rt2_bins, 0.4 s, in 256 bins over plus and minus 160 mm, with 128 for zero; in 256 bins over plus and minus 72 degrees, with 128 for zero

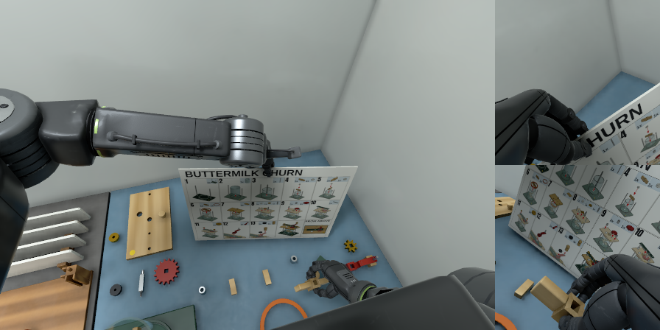R 207 -210 111, 9 35 -93, 100 1 10, 18, tips 13 23 104, 20 53 105, 5 53 105, -9 36 47, -18 35 43. L 433 -150 296, -15 -22 -96, -96 26 9, 0, tips 12 -33 105, 21 -45 106, 4 -43 104, -8 -36 47, -18 -35 42. Base. Camera 125 -20 737, 60 -15 -79, -25 -97 0

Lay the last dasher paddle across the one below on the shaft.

0 128 128 128 128 128 128 246 128 128 128 128 128 128 128 128 128 128 128 128 128 128 128 144 125 118 129 136 128 255 128 128 128 128 128 128 128 128 128 128 128 128 128 128 128 128 128 128
